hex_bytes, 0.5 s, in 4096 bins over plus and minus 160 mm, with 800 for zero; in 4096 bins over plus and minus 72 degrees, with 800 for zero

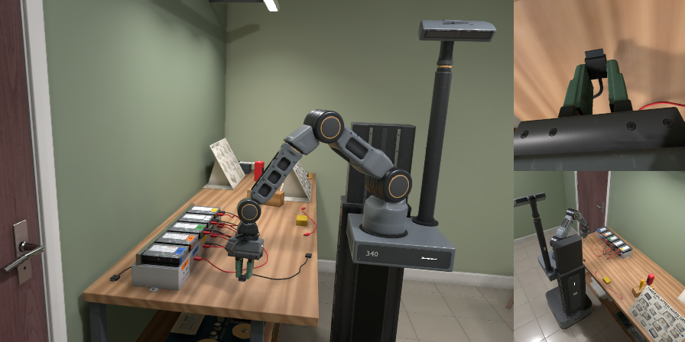R -20 535 1084, -4 99 -17, -97 0 24, 20. Base. Camera 598, 1 20 98, 100 -3 0

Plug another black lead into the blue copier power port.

546A6B55874480EC30FF1800800800
